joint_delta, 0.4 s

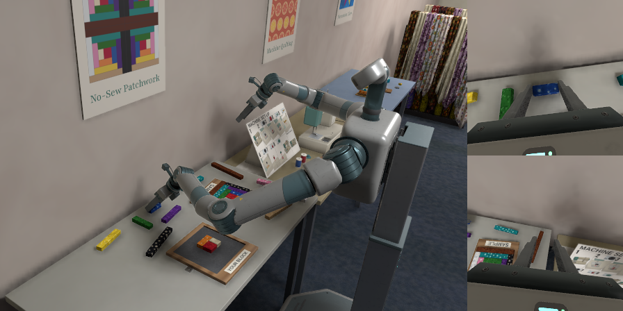R joints 77 43 -60 114 -123 97 60, 695 -238 312, 57 0 -82, -1 -100 0, 45. L joints 54 34 -61 77 -143 59 39, 835 282 32, 62 -2 -79, -4 -100 -1, 69. Torso joints 743. Base. Camera -167 1520 1106, 40 -79 -46, -87 -48 7

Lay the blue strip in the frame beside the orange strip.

L490541523634447636643495 B500500500
